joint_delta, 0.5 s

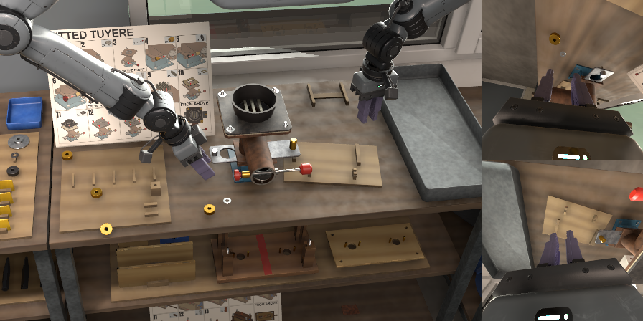R joints 17 68 -94 125 -24 -54 97, 98 -271 998, 0 0 -100, -24 97 0, 18. L joints 0 53 -90 106 1 -24 4, 47 127 925, 2 -49 -87, 100 8 -3, 36. Torso joints 736. Base. Camera -1114 289 2075, 71 -15 -69, -17 -98 4

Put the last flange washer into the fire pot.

L519376480330489554466501 B500500500
